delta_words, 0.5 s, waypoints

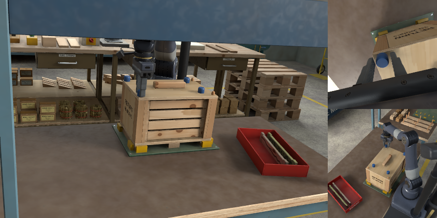R -48 393 1255, 1 100 0, -35 0 93, 37. Base. Camera 635, 3 34 94, 99 -10 0

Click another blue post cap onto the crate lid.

R right 7 up 22 away 6 tipaway 0 open 9 B500500500
